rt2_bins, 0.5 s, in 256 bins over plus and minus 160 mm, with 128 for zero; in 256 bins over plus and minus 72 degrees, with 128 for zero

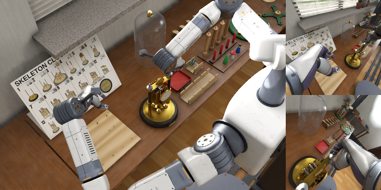R 482 -45 261, 2 -1 -100, 31 -95 1, 21, tips 13 28 124, 24 65 125, 6 65 125, -10 43 56, -22 42 51. L 504 296 364, -25 -52 -82, -91 42 0, 21, tips 16 -22 124, 15 -72 126, 6 -43 74, -10 -40 66, -22 -39 59. Base. Camera -87 645 1322, 43 -40 -81, -70 -71 -2

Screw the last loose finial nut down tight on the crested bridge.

0 128 128 129 127 128 229 184 128 127 128 128 129 128 128 129 128 128 128 129 128 128 128 128 128 128 128 128 128 199 128 128 128 128 128 128 128 128 128 128 128 128 128 128 128 128 128 128
